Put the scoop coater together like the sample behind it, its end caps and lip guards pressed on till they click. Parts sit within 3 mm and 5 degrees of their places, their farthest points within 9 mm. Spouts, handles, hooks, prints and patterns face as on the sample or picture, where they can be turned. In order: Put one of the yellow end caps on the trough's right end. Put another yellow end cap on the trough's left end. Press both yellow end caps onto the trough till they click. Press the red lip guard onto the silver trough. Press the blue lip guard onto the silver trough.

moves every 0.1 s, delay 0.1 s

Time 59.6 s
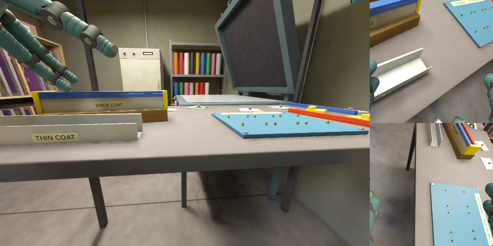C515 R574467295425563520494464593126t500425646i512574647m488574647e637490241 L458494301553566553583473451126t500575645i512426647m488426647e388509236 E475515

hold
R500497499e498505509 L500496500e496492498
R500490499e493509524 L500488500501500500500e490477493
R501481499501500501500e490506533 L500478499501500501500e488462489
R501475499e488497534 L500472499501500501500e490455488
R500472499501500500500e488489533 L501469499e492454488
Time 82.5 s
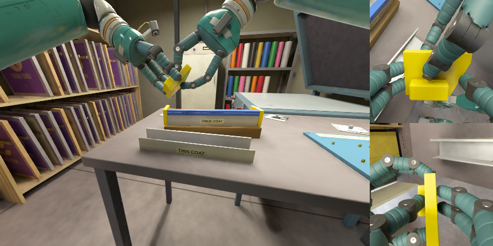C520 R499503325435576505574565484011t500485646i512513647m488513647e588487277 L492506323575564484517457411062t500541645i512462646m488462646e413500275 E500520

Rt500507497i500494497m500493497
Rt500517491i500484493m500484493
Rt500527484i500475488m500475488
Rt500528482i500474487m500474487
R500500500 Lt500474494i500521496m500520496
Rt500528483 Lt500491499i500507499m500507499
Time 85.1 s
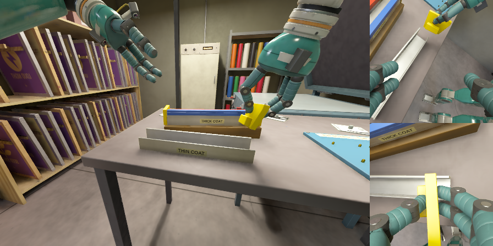C520 R544520320488592538597519483006t500489645i512512647m488512646e614480262 L480496325575564484517457411081t500550645i512452647m488451646e408493275 E500520

R517529498507504484500
R509531498504503490500
R503528499
R500521500
R500514500
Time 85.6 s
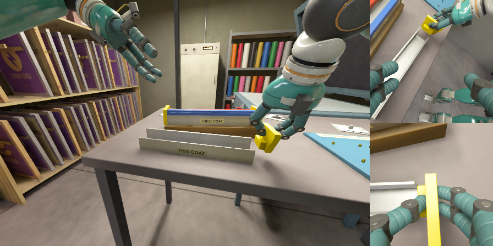C520 R552535319510588547598500478006t500489645i512512647m488512646e613485261 L480496325575564484517457411081t500550645i512452647m488451646e408493275 E500520

R499507500
hold
hold
hold
R499502501500500499500
R497504502500501499500
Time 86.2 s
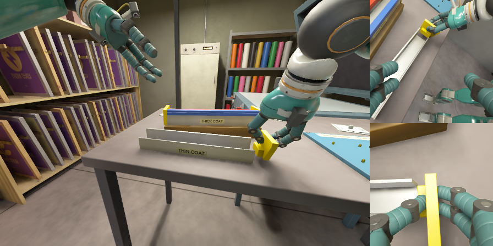C520 R552539319510588547598500478006t500489645i512512647m488512646e613487261 L480496325575564484517457411081t500550645i512452647m488451646e408493275 E500520

R495506502499501499500
R495506502499501498500
R495506502500501498500
R495506502500501498500
R494504501500501499500
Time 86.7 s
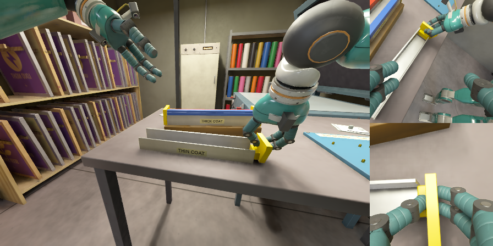C520 R550542320514588546597497476006t500489645i512512647m488512646e609489263 L480496325575564484517457411081t500550645i512452647m488451646e408493275 E500520

R495502501
R497501501
hold
hold
R499500500t500521489i500480491m500481492
Rt500507497i500493498m500493498
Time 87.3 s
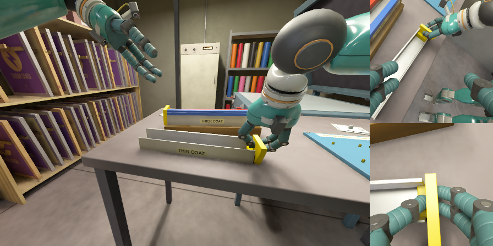C520 R548543321515588546597496475006t500489645i512512647m488512646e607491265 L480496325575564484517457411081t500550645i512452647m488451646e408493275 E500520

Rt500499500i500501500m500501500
Rt500498500i500502500m500502500
Rt500498500i500503500m500503500
R500499500t500497500i500504500m500504500
R500492500t500492500i500507500m500507500
